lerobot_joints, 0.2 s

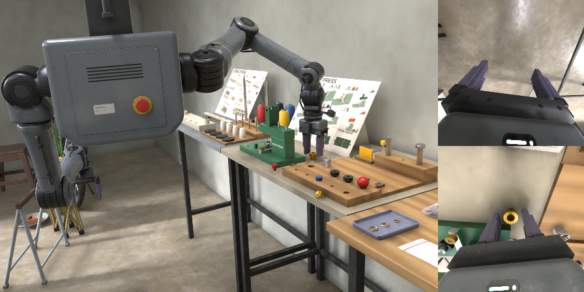R joints 112 27 112 105 55 11 19, 215 -649 831, 0 0 -100, -87 -49 0, 46. L joints 7 0 -4 95 3 -101 2, 469 220 673, 0 0 -100, 0 100 0, 94. Torso joints 331. Base. Camera -1126 -71 1268, 95 -16 -26, -19 -98 -7
{"right_j1.pos": 112.2, "right_j2.pos": 27.2, "right_j3.pos": 111.5, "right_j4.pos": 105.0, "right_j5.pos": 54.6, "right_j6.pos": 11.4, "right_j7.pos": 18.9, "right_grip.pos": 49, "left_j1.pos": 6.5, "left_j2.pos": 0.0, "left_j3.pos": -4.3, "left_j4.pos": 94.9, "left_j5.pos": 2.7, "left_j6.pos": -101.4, "left_j7.pos": 1.7, "left_grip.pos": 100, "t1.pos": 331.1, "forward.pos": 0.0, "left.pos": 0.0, "turn_left.pos": 0.0}

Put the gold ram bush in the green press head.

{"right_j1.pos": 112.2, "right_j2.pos": 27.2, "right_j3.pos": 111.5, "right_j4.pos": 105.0, "right_j5.pos": 54.6, "right_j6.pos": 11.4, "right_j7.pos": 18.9, "right_grip.pos": 6, "left_j1.pos": 6.5, "left_j2.pos": 0.0, "left_j3.pos": -4.3, "left_j4.pos": 94.9, "left_j5.pos": 2.7, "left_j6.pos": -101.4, "left_j7.pos": 1.7, "left_grip.pos": 100, "t1.pos": 331.1, "forward.pos": -0.1, "left.pos": 0.0, "turn_left.pos": 0.0}
